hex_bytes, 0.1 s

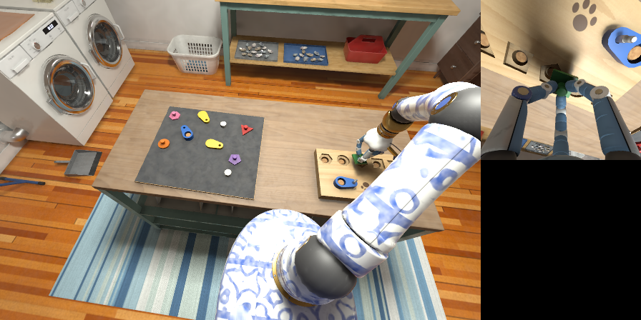R 486 687 437, 0 100 1, -99 -1 12, 15, tips 0 -15 147, 14 9 146, -13 8 146. Base. Camera 777, 0 85 52, 100 0 0

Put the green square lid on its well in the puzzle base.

7D16E38077E47ED85EFF18007F47FE80D80C800800800800800800800
